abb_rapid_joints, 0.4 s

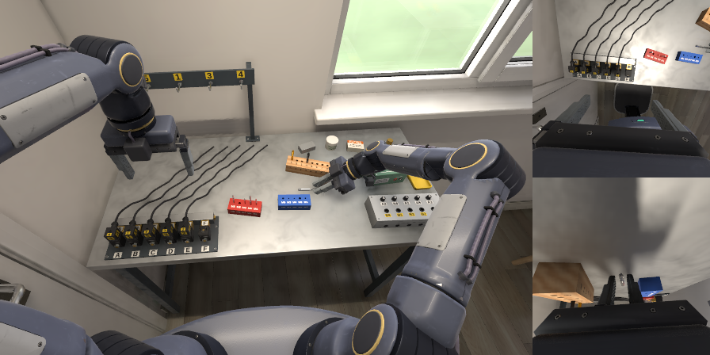R joints 34 63 19 72 9 54 64, 556 -220 16, 5 71 -71, -100 7 0, 20. L joints -22 10 -4 97 -19 80 22, 403 181 332, 0 0 -100, 0 -100 0, 110. Torso joints 540. Camera 48 -7 747, 61 -5 -79, -8 -100 0
T_ROB_R: MoveAbsJ [33.5,62.6,18.8,71.9,9.0,54.4,64.3], vmax, fine, tool0;
T_ROB_R: g_MoveTo 19.7;
T_ROB_L: MoveAbsJ [-21.6,10.2,-4.3,96.8,-18.7,79.8,21.7], vmax, fine, tool0;
T_ROB_L: g_MoveTo 110.0;
Set_torso [540.3];

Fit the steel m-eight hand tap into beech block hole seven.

T_ROB_R: MoveAbsJ [33.6,62.9,18.9,71.8,9.1,54.4,64.3], vmax, fine, tool0;
T_ROB_R: g_MoveTo 0.0;
